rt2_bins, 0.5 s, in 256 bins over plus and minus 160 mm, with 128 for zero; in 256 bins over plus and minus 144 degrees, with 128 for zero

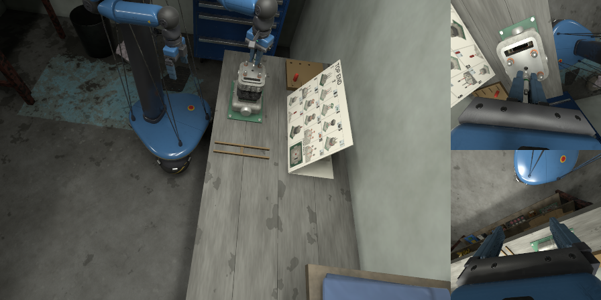R 218 -222 192, 10 0 -99, 0 100 0, 94. L 503 -99 253, 0 0 -100, -97 25 0, 15. Base. Camera 663 -1009 1046, -12 50 -86, 93 37 8

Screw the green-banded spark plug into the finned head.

0 128 128 128 128 128 128 0 128 128 115 128 128 128 229 128 128 128
